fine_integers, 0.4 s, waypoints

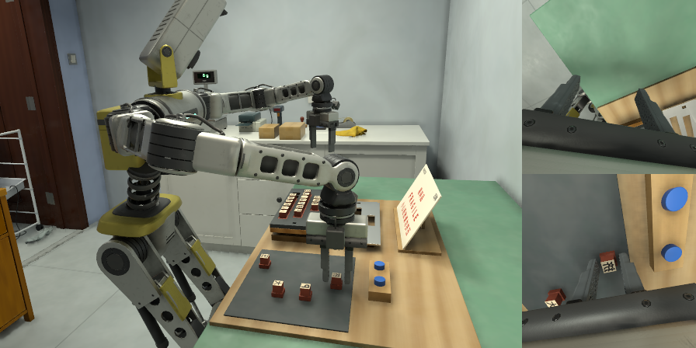R 507 -327 38, 0 0 -100, 100 -8 0, 30. L 455 323 153, 0 0 -100, 70 -71 0, 80. Base. Camera 505 -1027 448, -19 94 -28, 98 18 -5
50701,-32732,3784,23081,21263,-2,3036,45536,32340,15299,-29035,-11927,-2,8000,0,0,0

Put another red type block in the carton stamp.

50701,-32743,4870,23083,21259,9,645,45535,32343,15298,-29034,-11927,-1,8000,-2,-2,-3
